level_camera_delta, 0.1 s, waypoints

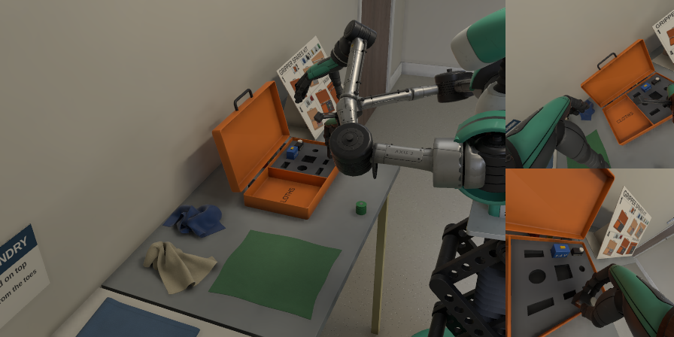R 212 945 1694, 0 100 1, -28 -1 96, 15, tips 15 30 124, 24 60 125, 6 60 125, -10 43 56, -22 42 51. L 149 653 1447, 0 100 1, 91 1 -42, 96, tips 15 12 123, 21 -106 124, 4 -106 125, -13 -107 122, -28 -104 102. Base. Camera 1838, -3 51 86, 100 6 0

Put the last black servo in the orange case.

R426500500499449501485t501514496i499493498m500493497r500500500l500500500 L500500500499500500500 B499500500
